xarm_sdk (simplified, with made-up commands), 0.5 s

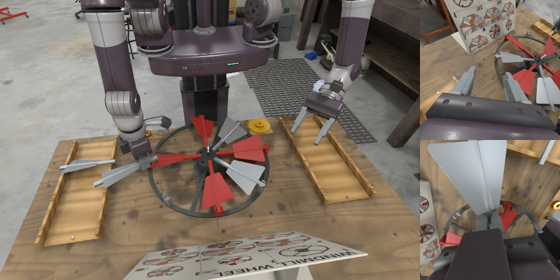R 418 -252 140, -1 -1 -100, -92 -40 1, 11. L 439 231 197, 50 -60 -62, -77 -64 0, 62. Base. Camera 876 -111 672, -70 9 -71, 15 99 -2
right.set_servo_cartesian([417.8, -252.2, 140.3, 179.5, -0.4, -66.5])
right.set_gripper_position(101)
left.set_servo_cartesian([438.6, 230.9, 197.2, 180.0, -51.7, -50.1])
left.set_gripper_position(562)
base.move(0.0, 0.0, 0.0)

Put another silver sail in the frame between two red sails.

right.set_servo_cartesian([414.5, -134.0, 138.2, 179.7, -0.1, -49.9])
right.set_gripper_position(0)
left.set_servo_cartesian([438.6, 231.5, 197.1, 179.9, -51.8, -50.0])
